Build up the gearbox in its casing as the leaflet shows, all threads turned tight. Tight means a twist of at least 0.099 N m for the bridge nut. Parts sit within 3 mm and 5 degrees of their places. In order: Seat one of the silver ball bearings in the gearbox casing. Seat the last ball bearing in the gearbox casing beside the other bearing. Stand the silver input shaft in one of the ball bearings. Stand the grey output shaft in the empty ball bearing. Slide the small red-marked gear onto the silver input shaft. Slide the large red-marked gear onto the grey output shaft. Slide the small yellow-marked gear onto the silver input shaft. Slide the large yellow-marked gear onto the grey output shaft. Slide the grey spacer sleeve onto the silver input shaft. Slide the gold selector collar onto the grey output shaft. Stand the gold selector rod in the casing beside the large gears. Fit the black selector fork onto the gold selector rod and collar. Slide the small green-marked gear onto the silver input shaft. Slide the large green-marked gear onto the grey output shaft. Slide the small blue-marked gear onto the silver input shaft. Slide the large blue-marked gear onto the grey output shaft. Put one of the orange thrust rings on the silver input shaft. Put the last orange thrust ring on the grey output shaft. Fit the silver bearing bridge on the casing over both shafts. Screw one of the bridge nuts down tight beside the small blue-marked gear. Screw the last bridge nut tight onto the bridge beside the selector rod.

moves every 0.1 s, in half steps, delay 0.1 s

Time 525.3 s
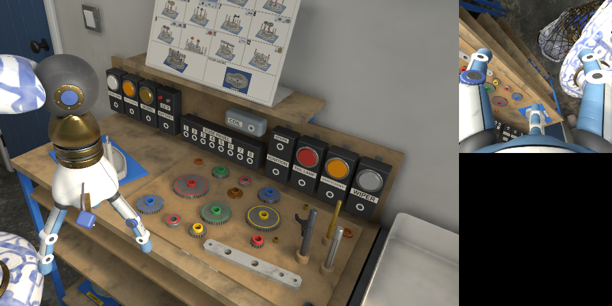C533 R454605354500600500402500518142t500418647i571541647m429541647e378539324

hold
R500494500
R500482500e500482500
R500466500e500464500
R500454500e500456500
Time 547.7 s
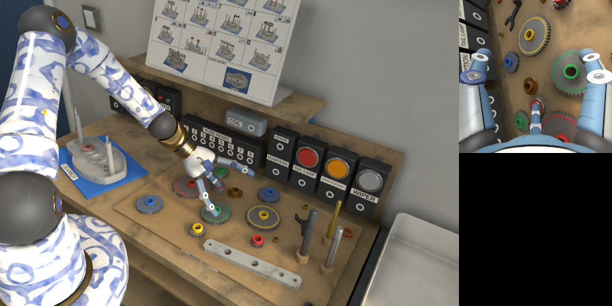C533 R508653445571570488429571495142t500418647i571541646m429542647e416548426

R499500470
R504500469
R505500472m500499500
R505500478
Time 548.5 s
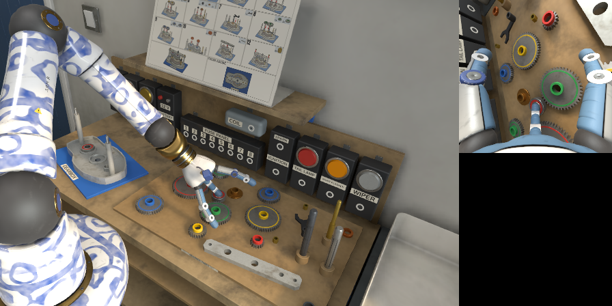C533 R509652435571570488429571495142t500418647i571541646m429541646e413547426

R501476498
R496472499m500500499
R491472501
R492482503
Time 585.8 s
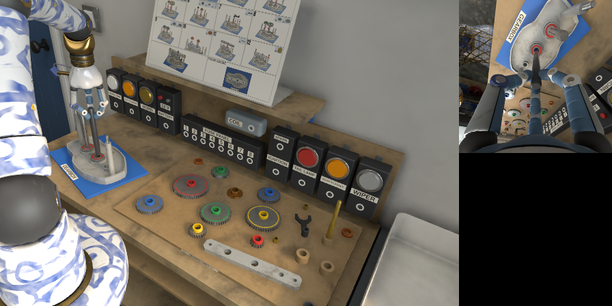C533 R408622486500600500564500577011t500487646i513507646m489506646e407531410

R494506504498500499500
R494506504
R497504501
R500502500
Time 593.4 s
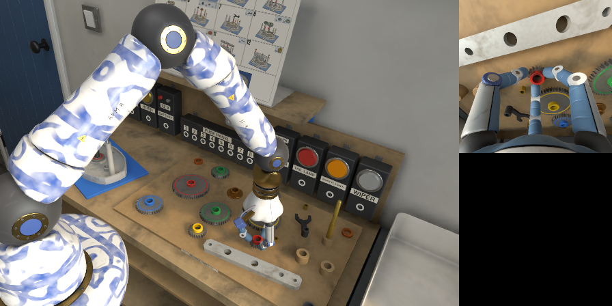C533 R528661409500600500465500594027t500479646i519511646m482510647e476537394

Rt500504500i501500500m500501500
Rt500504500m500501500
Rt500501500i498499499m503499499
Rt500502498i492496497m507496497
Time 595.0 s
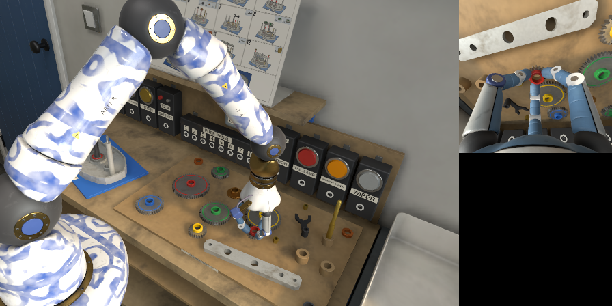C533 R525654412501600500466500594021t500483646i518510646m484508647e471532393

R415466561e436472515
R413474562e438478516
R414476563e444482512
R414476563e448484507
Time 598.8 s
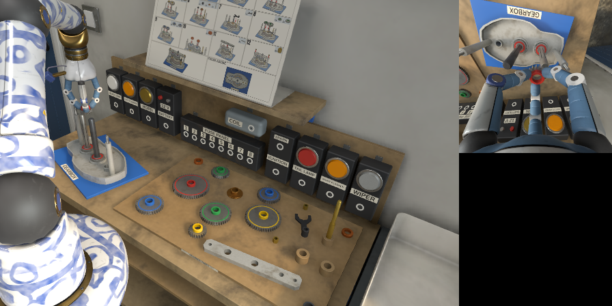C533 R397622499500600500466500594021t500483646i518510646m484509646e408543421

R490512503
R497510501
R500510500
R500510500
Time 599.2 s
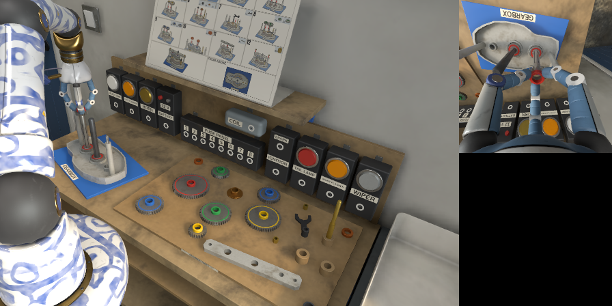C533 R395625500500600501466499594021t500483646i518510646m484509646e407543421

R500510500
R500514500t500503499i491498497m508498497
R500520500
R500534500
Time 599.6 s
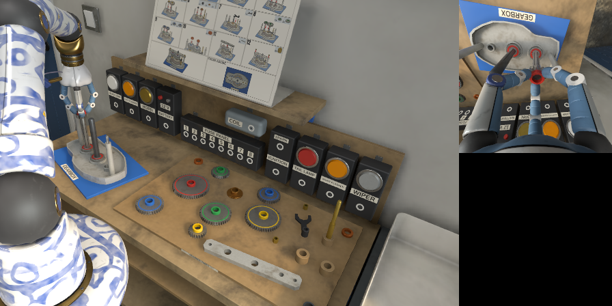C533 R395627500500600501466499594021t500483646i518510647m484509646e407544422

R503548499e490516509
R502560501
R500568500
R500564500
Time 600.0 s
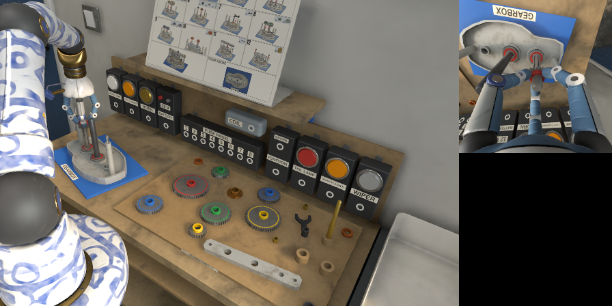C533 R395639500500600500466500594021t500484646i518511647m484509647e405549425

R501556498
R501540498
R500526500
R500516500
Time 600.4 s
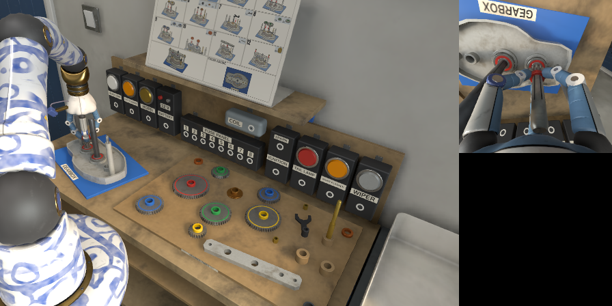C533 R395650500500600500466500594021t500484646i518511647m484509647e405553427

R500510500
hold
hold
hold
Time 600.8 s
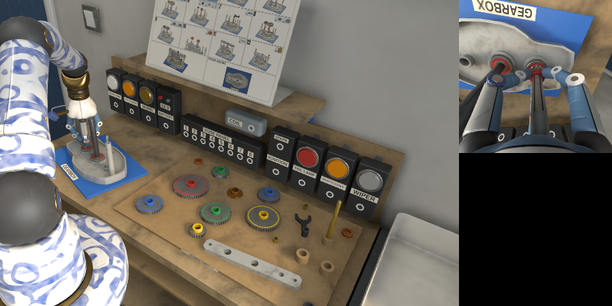C533 R395652500499600501466499594021t500484646i518511647m484509647e404554427

Rt500501499i495498498m504499498
Rt500501500i499500500m501500500
R500496500t500499500i501501500m499500500
R500494500t500498500i502501500m499501500
R501484498t500497500i502501500m498501500
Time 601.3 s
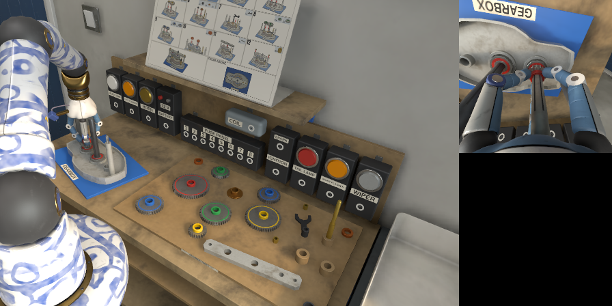C533 R395652500499600501466499594023t500483646i519511647m483509647e404554427

R501470498t500495500i503502500m496502500
R500450500t500490501i507504500m492505500
R500434500t500485501i511506500m488507500
R500416500t500483500i514508500m486509500
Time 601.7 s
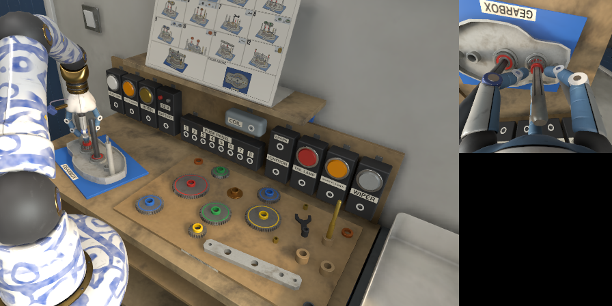C533 R395646500499600501466499594033t500477646i523513647m479512647e405551426

R500402500500502500500t500482500i516509500m485509500
R501398498498504499500t500482500i516509500m484509500
R505400498498504499500t500482500i516509500m484509500
R525412491498504499500t500483499i516509499m484510499
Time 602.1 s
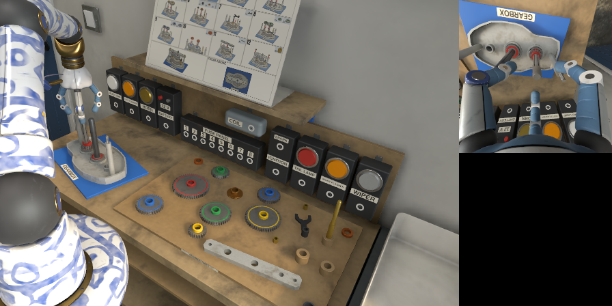C533 R395626500500600501467499594075t500454647i540523647m461522647e407544421

R549432481499504502500t500487499i512507499m487508499
R570474470499504502500t500492500i506504500
R583510465498504499500i502501500e525464471
R587534462498504499500
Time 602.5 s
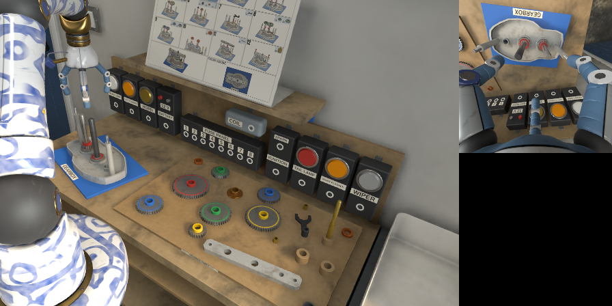C533 R407613495499600501470499595114t500435647i556533647m444532646e413534414

R584542463498504499500
R586544463499504497500
R586544463499504497500
R586546463500504500500
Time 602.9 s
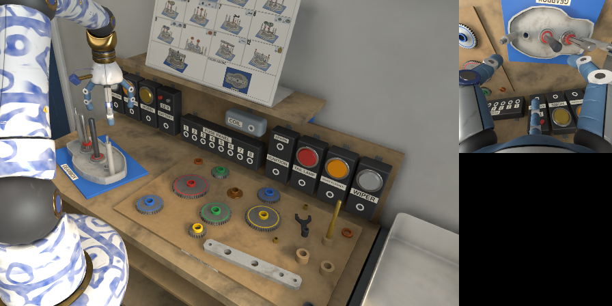C533 R423620488499600500473499596114t500434647i556532647m444533646e418530411

R584544463500504500500
R584544463501504498500
R584544463499504497500
R586546463498504499500
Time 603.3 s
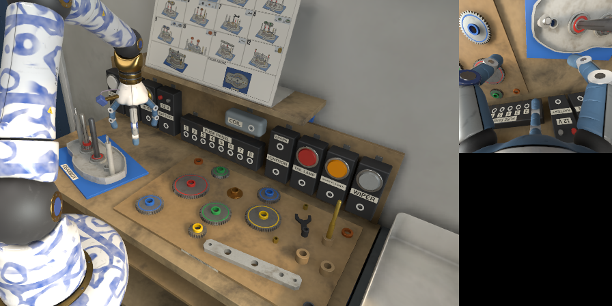C533 R444632479500600501476499597114t500434647i556532647m444533646e427529410

R585546465500506500500
R584546463e533510509
R584544463501504498500
R584546463
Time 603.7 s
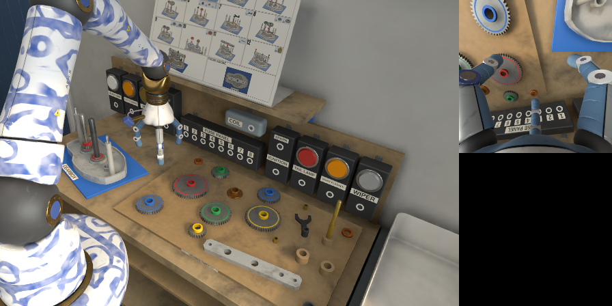C533 R460641472499600500479500598114t500434647i556532647m444533646e433530412

R581544464500504500500
R568540469500504500500
R552534478
R532524485499502497500
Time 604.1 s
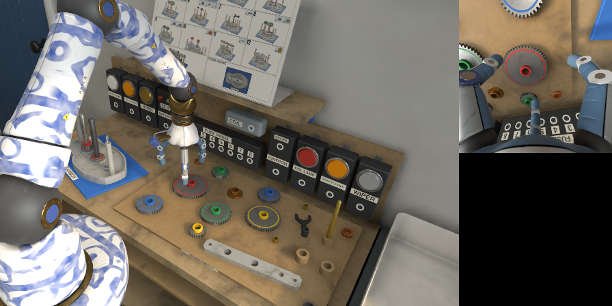C533 R477650464499600500481499598114t500434647i556532647m444533646e443534414

R518516492
hold
R503502499
hold
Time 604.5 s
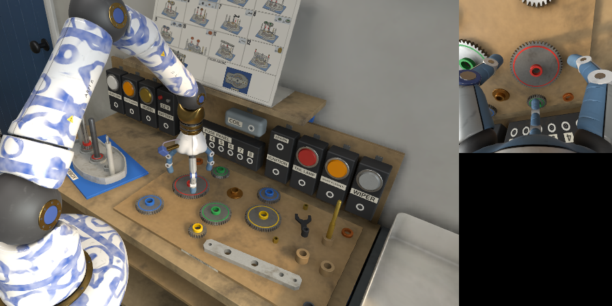C533 R482654462500600500482500598114t500434647i556532647m444533646e446536415

R500500500
hold
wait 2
R499510502
R499522502
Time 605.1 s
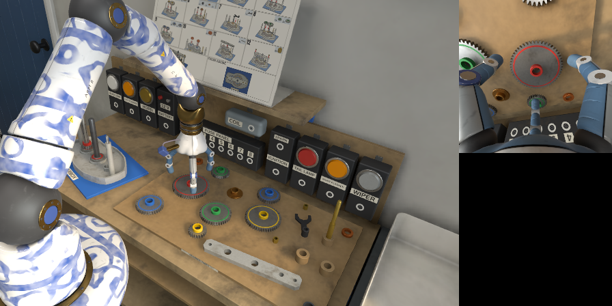C533 R482655462500600500482500598114t500434647i556532647m444533646e446537416

R501528503
R501530503
R500526500
R500520500
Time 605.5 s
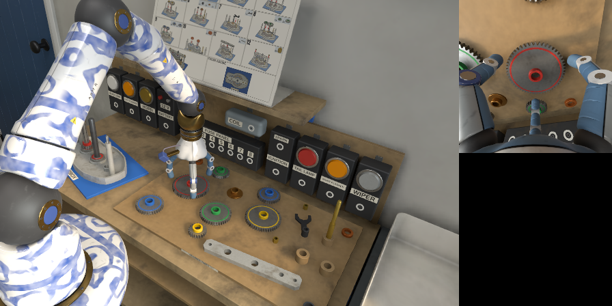C533 R482660463500600500482500598114t500434647i556532647m444533646e447540418

R500512500
R500508500
hold
hold
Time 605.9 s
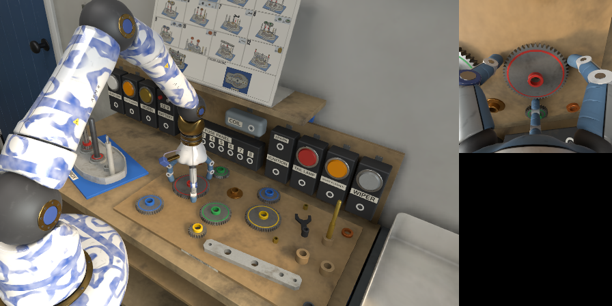C533 R482663463500600500482500598114t500434647i556532647m444533646e448541419

R500502500500500500500
hold
Rt500506500i498499500m503498500
Rt500508500i496498500m505497500
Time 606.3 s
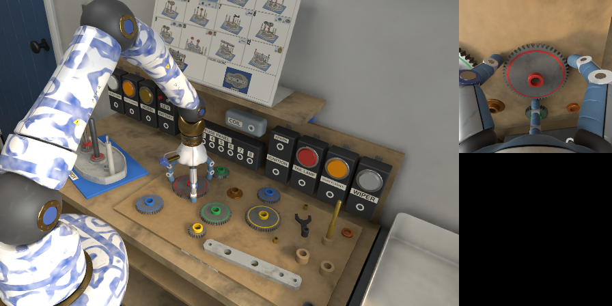C533 R482663463500600500482500598114t500435647i556532647m444533646e448541419

Rt500506500
Rt500503500i495497500m505497500
Ri495497500m505497500
Ri495497500m505497500
Rt500497500i495497501m501500501
Ri499499501
Rt500508500i488493500m512493500
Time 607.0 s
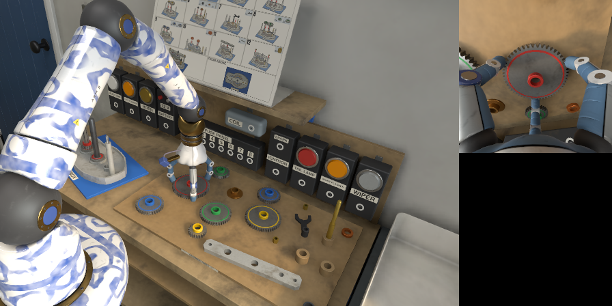C533 R482663463500600500482500598105t500438647i552530646m448530646e448541419

Rt500518499i477487498m523486498
Rt500524498i469482495m532482495
hold
R500500500
R500490500
R498476499
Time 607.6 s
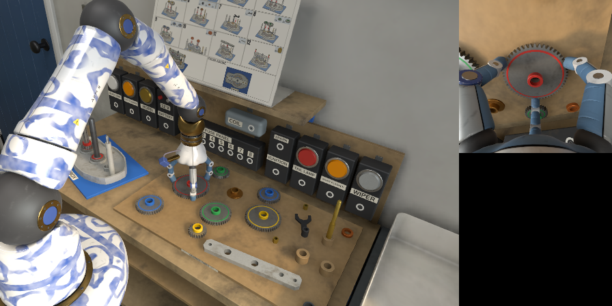C533 R482663463500600500483500598099t500442647i550528646m451529646e448541419

R488454504i470484495m530483495
R472438510
R449424520500502500500
R429422525e444466479
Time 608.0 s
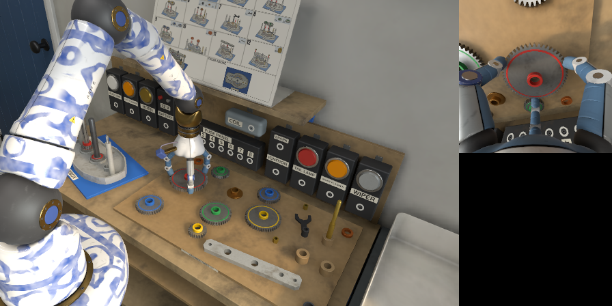C533 R479656464500600500482500598099t500441647i550528646m451528647e445537416

R419428530
R416434533500502500500
R416436533
R414436532
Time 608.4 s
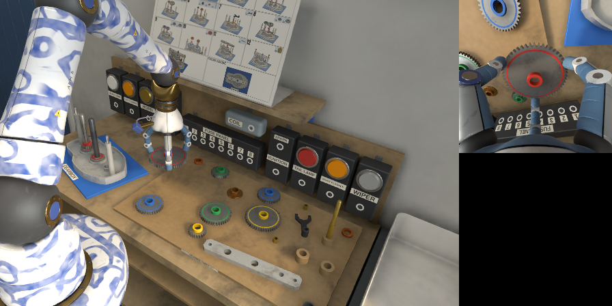C533 R460639471500600500484500599099t500441647i550528646m451528647e431529410

R414436532
R416438533499502502500
R413440534
R412446531
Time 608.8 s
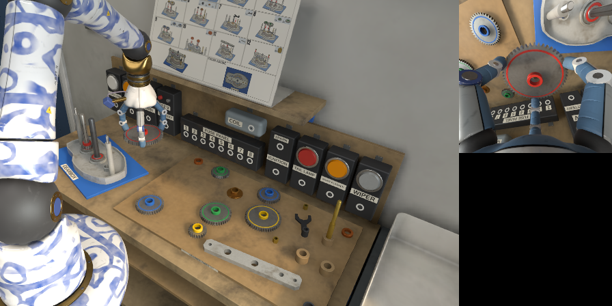C533 R442626479500600500485500599099t500441647i550528646m451528647e423527408

R420460526
R437476518500502500500t500523498i470485495
R457490511
R474498505
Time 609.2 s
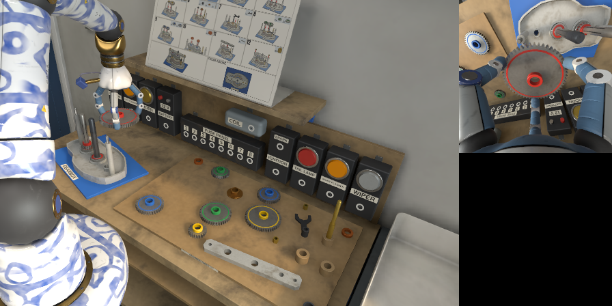C533 R426619484501600500486500599099t500441647i550528646m451528647e418528408

R490498503
R497496501
hold
hold
